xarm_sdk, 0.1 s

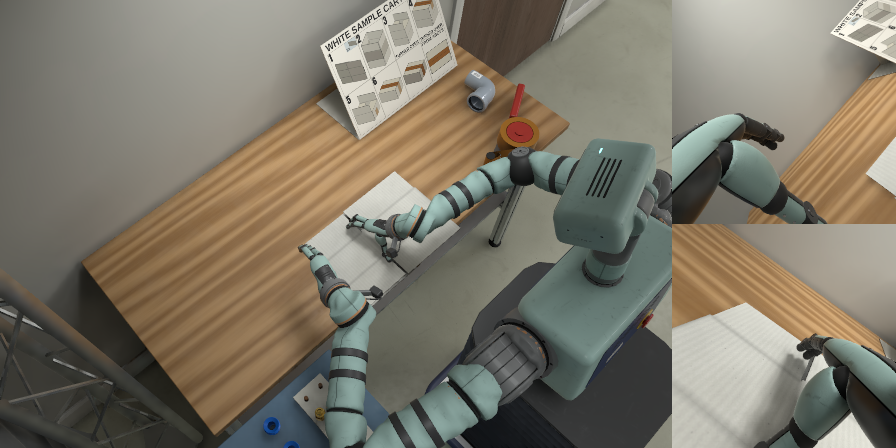R 518 112 22, 2 26 -97, 100 5 3, 81, tips 13 -31 89, 18 110 90, 3 110 91. L 496 298 192, 49 -9 -87, -85 15 -50, 81, tips 13 10 103, 18 -89 104, 3 -89 105. Base. Camera 6 628 1419, 38 -31 -87, -68 -74 -4
right.set_servo_cartesian([517.7, 112.4, 22.1, 178.3, -15.1, 93.1])
right.set_gripper_position(850)
right.move_thumb(12.9, -30.9, 88.7)
right.move_index(17.8, 110.1, 89.5)
right.move_middle(3.4, 110.3, 90.8)
left.set_servo_cartesian([496.2, 298.3, 191.7, -150.0, 0.0, -100.0])
left.set_gripper_position(850)
left.move_thumb(12.7, 10.3, 103.3)
left.move_index(17.8, -89.0, 104.3)
left.move_middle(3.4, -89.5, 105.3)
base.move(0.0, 0.0, 0.0)

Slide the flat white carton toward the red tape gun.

right.set_servo_cartesian([518.1, 112.4, 19.3, 178.3, -15.1, 93.1])
right.move_thumb(12.9, -31.0, 88.6)
right.move_index(17.8, 110.2, 89.5)
right.move_middle(3.4, 109.8, 90.9)
left.set_servo_cartesian([496.4, 298.4, 191.5, -150.1, 0.0, -100.0])
base.move(-0.1, 0.0, 0.0)
